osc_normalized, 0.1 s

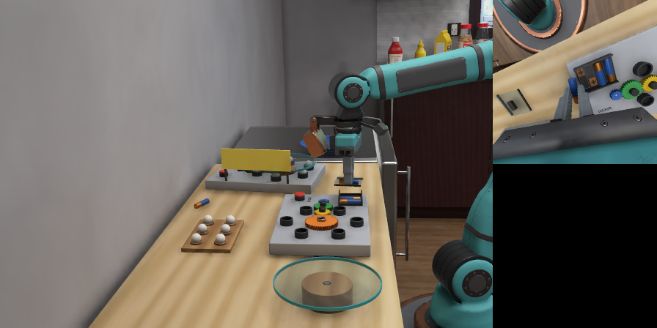R 353 127 934, 0 1 -100, 2 100 1, 12. Camera 142 1534 1392, 31 -91 -28, -95 -31 -6

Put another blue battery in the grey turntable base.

[-0.011, 0.038, -0.004, 0.000, 0.001, 0.039, 1.00]
